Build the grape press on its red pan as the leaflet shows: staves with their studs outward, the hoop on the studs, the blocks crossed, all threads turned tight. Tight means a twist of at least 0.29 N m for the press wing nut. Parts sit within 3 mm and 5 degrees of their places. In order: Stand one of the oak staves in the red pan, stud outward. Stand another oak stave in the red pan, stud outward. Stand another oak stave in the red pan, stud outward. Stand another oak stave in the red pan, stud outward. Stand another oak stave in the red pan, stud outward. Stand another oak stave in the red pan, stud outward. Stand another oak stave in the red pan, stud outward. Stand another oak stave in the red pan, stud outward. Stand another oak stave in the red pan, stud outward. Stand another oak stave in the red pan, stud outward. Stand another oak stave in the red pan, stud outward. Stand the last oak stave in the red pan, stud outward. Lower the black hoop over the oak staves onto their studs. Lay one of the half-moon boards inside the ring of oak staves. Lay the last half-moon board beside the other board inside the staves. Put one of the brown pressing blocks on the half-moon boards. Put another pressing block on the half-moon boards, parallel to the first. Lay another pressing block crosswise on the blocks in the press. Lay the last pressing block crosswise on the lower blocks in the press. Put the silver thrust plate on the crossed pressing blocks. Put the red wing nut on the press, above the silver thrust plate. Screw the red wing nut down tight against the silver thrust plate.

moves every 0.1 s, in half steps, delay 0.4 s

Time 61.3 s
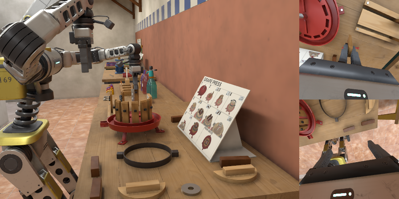C513 R448526464500600500513500401110e426504403 L478568604499600500478500597011e420523640

L535494420500424497500
L535494420501424498500
L533498426500428500500
L529502433500436500500
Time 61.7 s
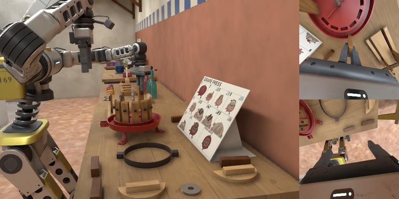C513 R448526464500600500513500401110e426504403 L487567584499600500424499565011e433523630

L522508448500450500500
L516512462498464499500
L509514479498480499500
L504512493500492500500
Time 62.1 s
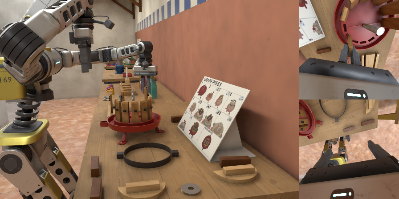C513 R448526463500600500513500401110e426504403 L495566567499600500401499515011e443522616

L501508498500498500500
hold
hold
hold
